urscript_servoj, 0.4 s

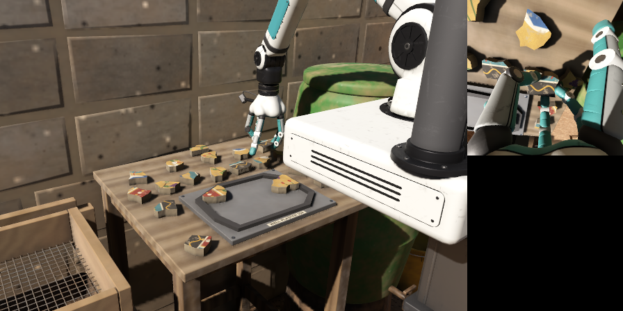R joints 13 49 94 0 36 119, 614 -128 67, 0 -1 -100, -66 -75 0, 36, tips 0 -25 147, 102 -33 138, 15 20 147, -16 22 147, -104 -34 137. Torso joints 790. Base. Camera -282 618 488, 76 -53 -37, -57 -82 1
servoj([0.2256, 0.8544, 1.6450, -0.0073, 0.6342, 2.0755])
rq_move(197)
set_thumb([0.000, -0.025, 0.147])
set_index([0.102, -0.033, 0.138])
set_middle([0.015, 0.020, 0.147])
set_ring([-0.016, 0.022, 0.147])
set_little([-0.104, -0.034, 0.137])
set_torso([0.790])
set_base([0.000, 0.000, 0.0000])

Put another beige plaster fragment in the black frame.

servoj([0.1421, 0.6890, 2.0007, 0.0005, 0.4475, 2.1934])
rq_move(222)
set_thumb([0.000, -0.021, 0.146])
set_middle([0.012, 0.017, 0.145])
set_ring([-0.013, 0.019, 0.146])
set_little([-0.106, -0.034, 0.135])
set_base([0.000, 0.000, -0.0001])
